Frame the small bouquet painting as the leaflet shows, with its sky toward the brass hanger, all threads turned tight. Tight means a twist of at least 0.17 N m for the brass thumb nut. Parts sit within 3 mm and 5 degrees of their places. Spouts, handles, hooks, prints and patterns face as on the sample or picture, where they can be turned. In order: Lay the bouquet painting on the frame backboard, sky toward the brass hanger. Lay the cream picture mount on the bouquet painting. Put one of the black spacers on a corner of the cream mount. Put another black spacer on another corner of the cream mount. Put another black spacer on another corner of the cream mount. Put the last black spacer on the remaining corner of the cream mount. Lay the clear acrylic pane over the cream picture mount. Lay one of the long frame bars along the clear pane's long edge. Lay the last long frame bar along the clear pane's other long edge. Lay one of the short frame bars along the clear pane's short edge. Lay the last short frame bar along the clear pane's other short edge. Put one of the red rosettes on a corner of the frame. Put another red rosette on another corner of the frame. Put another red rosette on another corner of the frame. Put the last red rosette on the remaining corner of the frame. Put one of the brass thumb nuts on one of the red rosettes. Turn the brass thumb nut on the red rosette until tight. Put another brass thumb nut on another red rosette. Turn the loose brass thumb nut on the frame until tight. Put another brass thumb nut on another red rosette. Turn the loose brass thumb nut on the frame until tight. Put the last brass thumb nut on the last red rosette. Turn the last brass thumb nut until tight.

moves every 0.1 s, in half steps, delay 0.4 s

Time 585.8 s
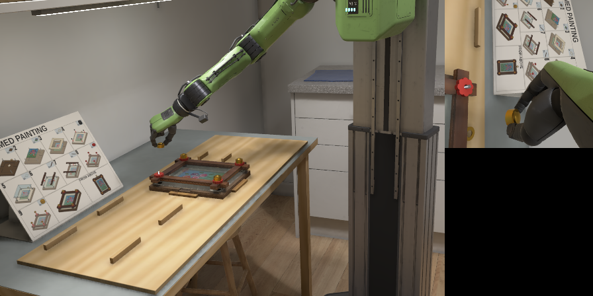C517 R438620664473584547410496456009t515530624i516563625m506545563r490543555e519551703

hold
hold
hold
hold
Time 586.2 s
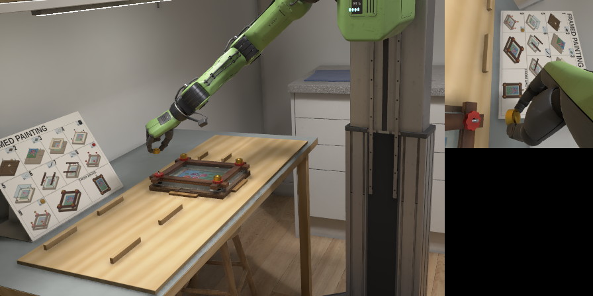C517 R437620654470584545413496451009t515530624i516563625m506545563r490543555e515551698

hold
R500518500500498497500
R500538503500496494500
R500552503500490494500
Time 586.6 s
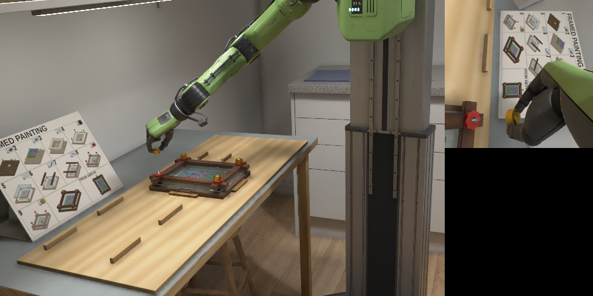C517 R437620655470584545413496451009t515530624i516563625m506545563r490543555e515551698

R501556501500484494500
R503544500500484497500
R503524500501486499500
R503510500500492500500
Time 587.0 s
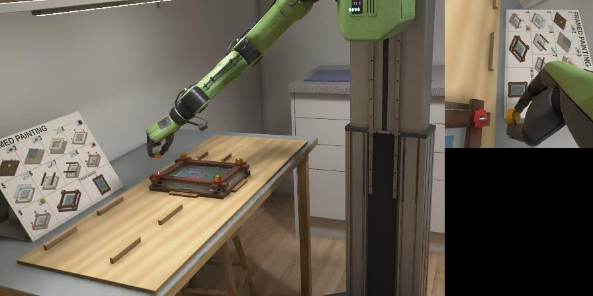C517 R437627655471585544415498448009t515530624i516563625m506545563r490543555e518555696

hold
R500500500
hold
hold
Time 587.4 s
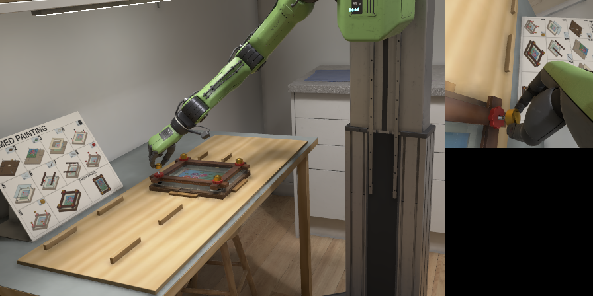C517 R437634655469585542420500440009t515530624i516563625m506545563r490543555e520558694

hold
R497504500500498500500
R494510500
R496510499500496500500
R499510499
R500510500500496500500
R500508500500496500500
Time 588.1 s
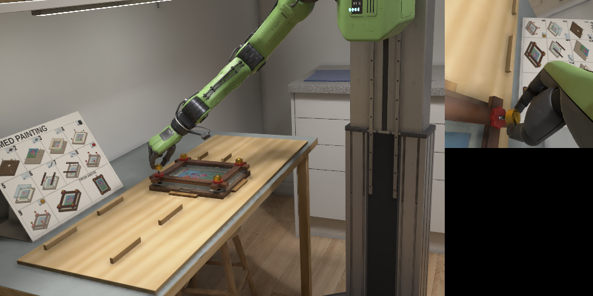C517 R437635655468585541421500439009t515530624i516563625m506545563r490543555e520559693

hold
Rt505513497i502486496
hold
hold
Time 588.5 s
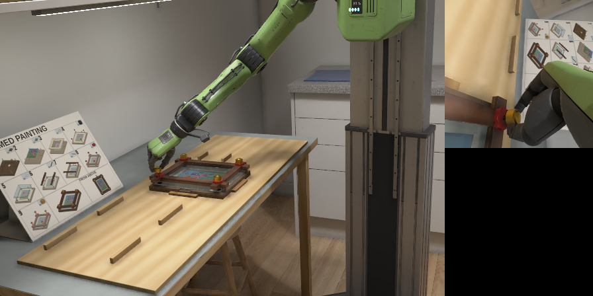C517 R436637655467585540422500437008t514531624i516563625m506545563r490543555e520559693

R500502500
R500502500500502500500
R499502501
hold
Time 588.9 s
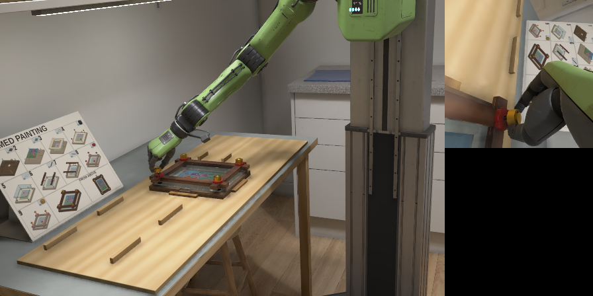C517 R436637655467585540423500437009t514530624i516563625m506544563r490543555e520559693

R499502504
hold
R500504503
R503504503500498500500
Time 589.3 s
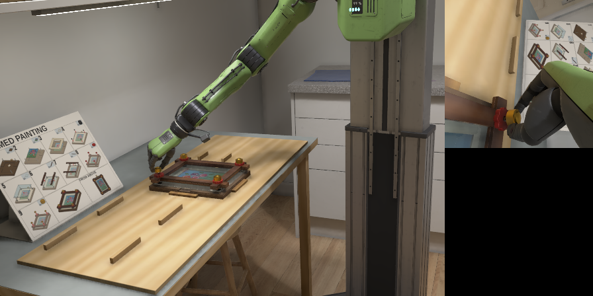C517 R436636655467585541422500437009t514530624i516563625m506544563r490543555e520559692

R504504501
R503504500
R501504499
hold
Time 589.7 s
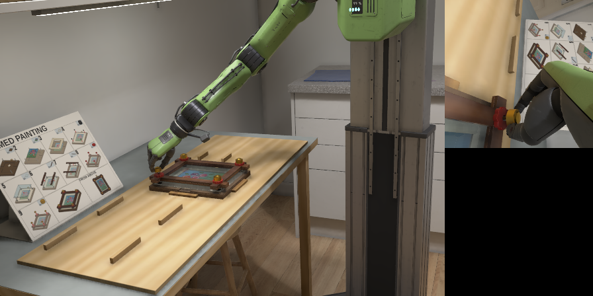C517 R436636655467585540422500437009t515530624i516563625m506544563r490543555e520559693

R499504499
R497504500500502500500
hold
R499504501
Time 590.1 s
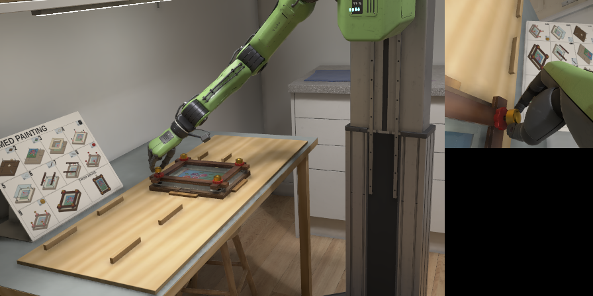C517 R436636655467585540423500436009t515530624i516563625m506544563r490543555e520559693

hold
R500506503
R501506501500498500500
hold
